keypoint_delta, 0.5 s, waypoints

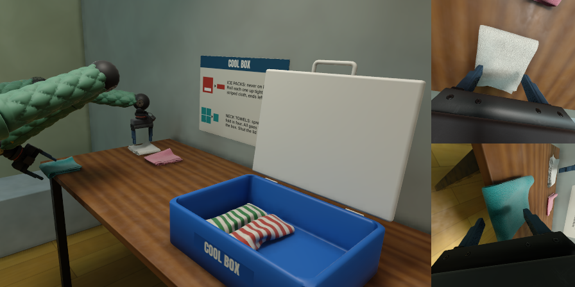R -718 507 1322, 57 65 51, 48 -76 43, 84. L -379 467 1678, 1 100 0, -77 0 -64, 84. Camera 525, 1 27 96, 100 -3 0

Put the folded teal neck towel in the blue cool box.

R520512518502498501501497500 L500500500
